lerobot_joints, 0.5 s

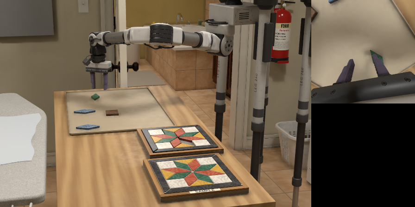R joints -20 103 100 91 77 81 -113, 743 -228 75, 0 1 -100, 70 -71 -1, 49. Torso joints 653. Base. Camera 1436 1832 655, -41 -86 -29, -90 43 0
{"j1.pos": -20.4, "j2.pos": 103.4, "j3.pos": 99.7, "j4.pos": 91.2, "j5.pos": 76.6, "j6.pos": 80.6, "j7.pos": -113.2, "grip.pos": 45, "t1.pos": 653.1, "forward.pos": 0.0, "left.pos": 0.0, "turn_left.pos": 0.0}

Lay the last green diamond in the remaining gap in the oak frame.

{"j1.pos": -11.0, "j2.pos": 100.8, "j3.pos": 101.9, "j4.pos": 83.4, "j5.pos": 77.6, "j6.pos": 80.0, "j7.pos": -115.7, "grip.pos": 45, "t1.pos": 653.2, "forward.pos": 0.0, "left.pos": 0.0, "turn_left.pos": 0.0}
